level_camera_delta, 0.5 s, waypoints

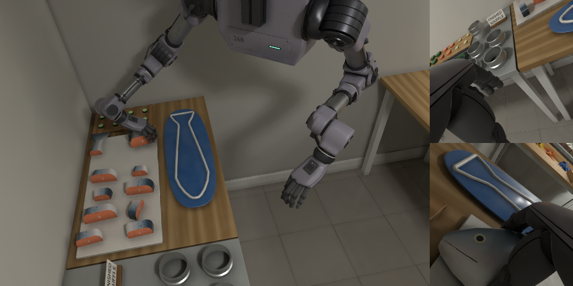R -402 991 1134, 0 100 0, 99 0 12, 89, tips 15 -5 125, 25 95 126, 5 104 125, -15 95 122, -37 91 108. L 205 878 701, 0 100 0, 87 0 49, 96, tips 15 12 123, 26 -105 124, 5 -106 125, -16 -106 122, -40 -102 103. Base. Camera 1027, -5 68 73, 100 8 0

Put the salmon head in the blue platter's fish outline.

R501437493500516499485t501521503i499486501m500490501r500498500l500503498 L499500500 B500500500
